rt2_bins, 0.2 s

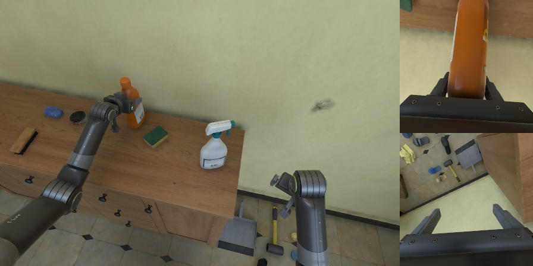R 550 -412 116, 28 -11 -95, 38 93 0, 110. L 806 263 150, 86 -2 -51, 2 100 -1, 62. Camera 214 -156 826, 58 11 -81, 22 -97 3

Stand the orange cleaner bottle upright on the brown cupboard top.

0 128 128 128 128 128 128 0 125 126 150 128 128 128 136
